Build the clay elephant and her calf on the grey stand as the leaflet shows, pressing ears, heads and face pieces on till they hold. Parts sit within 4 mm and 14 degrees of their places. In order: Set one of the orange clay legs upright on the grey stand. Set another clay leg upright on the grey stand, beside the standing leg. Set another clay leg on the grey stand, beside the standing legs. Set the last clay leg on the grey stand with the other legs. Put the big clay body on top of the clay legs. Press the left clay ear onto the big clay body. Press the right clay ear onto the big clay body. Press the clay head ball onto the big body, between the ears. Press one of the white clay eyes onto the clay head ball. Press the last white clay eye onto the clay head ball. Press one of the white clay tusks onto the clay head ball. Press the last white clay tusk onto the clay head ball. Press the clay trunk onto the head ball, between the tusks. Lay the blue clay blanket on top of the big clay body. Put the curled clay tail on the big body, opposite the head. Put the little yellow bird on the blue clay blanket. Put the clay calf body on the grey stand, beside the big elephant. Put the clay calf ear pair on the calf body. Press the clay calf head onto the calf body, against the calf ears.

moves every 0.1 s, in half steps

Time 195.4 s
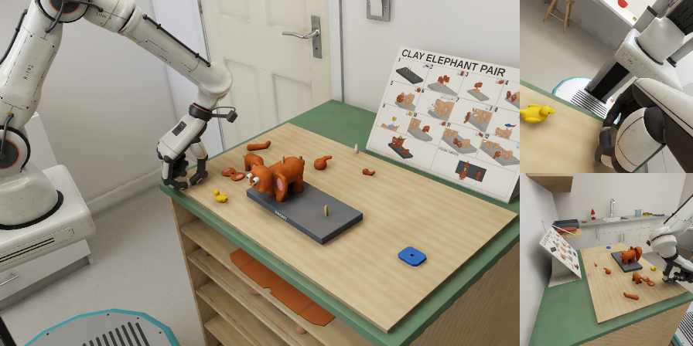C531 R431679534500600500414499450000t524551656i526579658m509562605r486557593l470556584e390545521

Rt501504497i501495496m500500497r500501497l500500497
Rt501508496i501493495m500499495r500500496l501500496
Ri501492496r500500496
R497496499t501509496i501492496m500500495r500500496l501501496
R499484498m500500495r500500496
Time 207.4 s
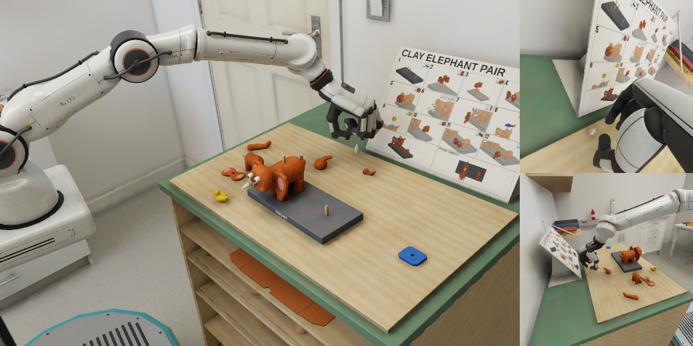C531 R548668556500600500597500475010t524544654i525589657m509561605r486557593l470555585e419582523

R503522507500502500500
R506542515499504498500
R503546514
R500534506
R500520500
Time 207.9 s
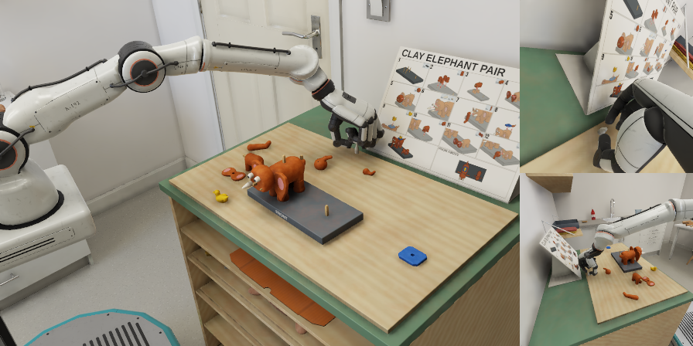C531 R549676558500600500596500473010t524544654i525589657m509561605r486557593l470555585e421589525

R498514501
hold
hold
hold
hold
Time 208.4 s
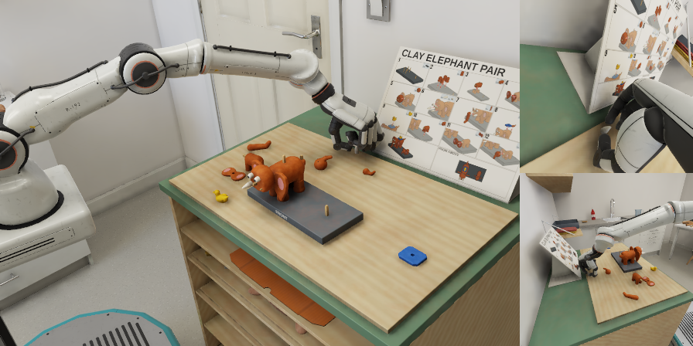C531 R549678558501600500596499473010t524544654i525589657m509561605r486557593l470555585e421590526

R499498498
R498498496
hold
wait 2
Rt500502501i500497500
R498498501501498502500t500505501i500495500
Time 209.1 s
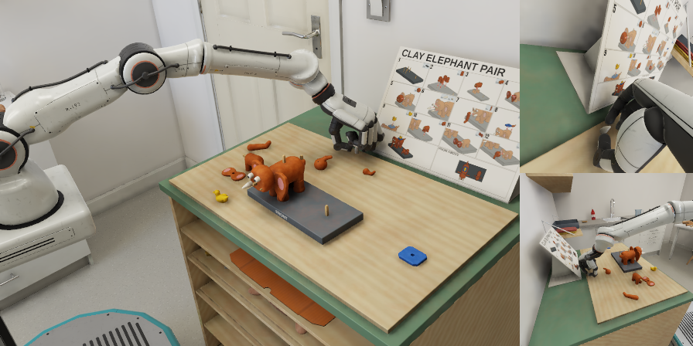C531 R549679558500600500596500473008t524545655i525588657m509561605r486557593l470555585e421590525

Ri500495500
R497498499t500504500i500495500
Rt500503500i500495500
Ri500495500
Rt500503500i501494500
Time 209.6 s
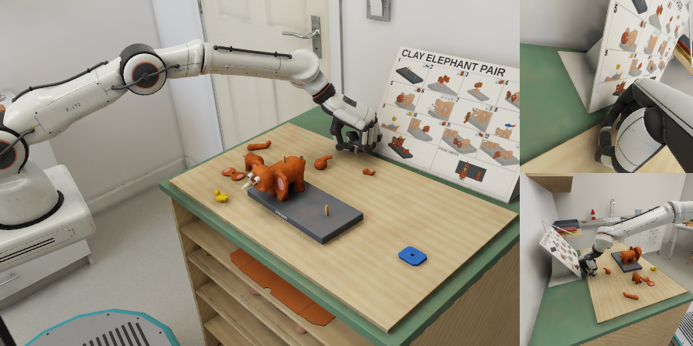C531 R549679558500600500597500474000t524551655i526581657m509561605r486557593l470555585e421591525

Rt500504500i501494500
Rt500500499i500497499
Rt501502498i501497497m500501499r500500499l500500499
Rt501506496i501494495m500500496r500500496l501501496
Rt502509496i502492495m500500495
